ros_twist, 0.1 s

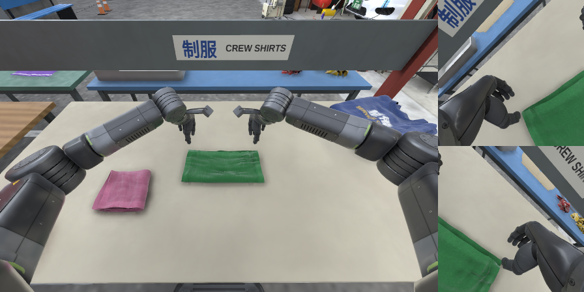R 577 -136 878, -10 -1 -99, 99 8 -11, 37, tips 15 21 124, 21 73 126, 4 73 125, -12 73 121, -27 76 109. L 576 113 877, -11 1 -99, -99 6 11, 37, tips 15 -21 124, 21 -73 126, 4 -73 125, -13 -73 121, -27 -75 109. Base. Head 0 45. Camera 105 0 1355, 66 0 -75, 0 -100 0

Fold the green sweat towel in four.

right_twist: {linear: {x: -0.035, y: -0.021, z: 0.018}, angular: {x: 0.01, y: -0.08, z: 0.26}}
right_gripper: {position: 0.041}
right_thumb: {thumb_x: 0.001, thumb_y: -0.024, thumb_z: -0.003}
right_index: {index_x: 0.002, index_y: 0.026, index_z: -0.002}
right_middle: {middle_x: 0.000, middle_y: 0.027, middle_z: -0.002}
right_ring: {ring_x: 0.000, ring_y: 0.029, ring_z: 0.000}
right_little: {little_x: -0.010, little_y: 0.030, little_z: 0.000}
left_twist: {linear: {x: -0.004, y: 0.003, z: 0.020}, angular: {x: 0.00, y: -0.08, z: -0.34}}
left_gripper: {position: 0.040}
left_thumb: {thumb_x: 0.001, thumb_y: 0.031, thumb_z: 0.000}
left_index: {index_x: 0.000, index_y: -0.023, index_z: 0.003}
left_middle: {middle_x: 0.000, middle_y: -0.034, middle_z: 0.002}
left_ring: {ring_x: -0.001, ring_y: -0.027, ring_z: 0.001}
left_little: {little_x: -0.001, little_y: -0.029, little_z: 0.000}
cmd_vel: {linear: {x: 0.000, y: 0.000}, angular: {z: 0.00}}
head: {pan: 0.00, tilt: 0.00}
